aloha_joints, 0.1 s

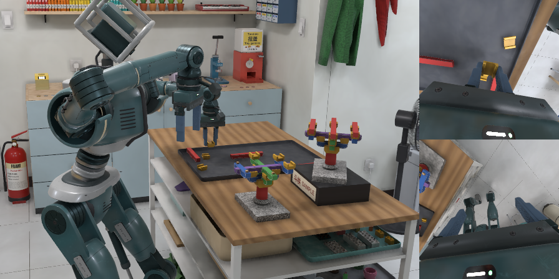R joints 128 45 -99 110 -59 98 -115, 378 -175 1143, 0 0 -100, 0 -100 0, 110. L joints 109 120 -112 127 79 -91 -47, 221 481 902, 0 0 -100, -83 -56 0, 30. Torso joints 384. Base. Camera 885 -1493 1551, -31 91 -29, 95 33 2
[1.902, 2.094, -1.954, 2.219, 1.382, -1.593, -0.821, 0.27, 2.234, 0.788, -1.736, 1.916, -1.029, 1.708, -2.015, 1.00, 0.384, 0.000, 0.000, 0.000]

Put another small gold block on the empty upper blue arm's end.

[1.947, 1.963, -1.992, 2.285, 1.420, -1.606, -0.626, 0.22, 2.233, 0.788, -1.737, 1.918, -1.031, 1.705, -2.015, 1.00, 0.385, 0.000, 0.000, 0.000]
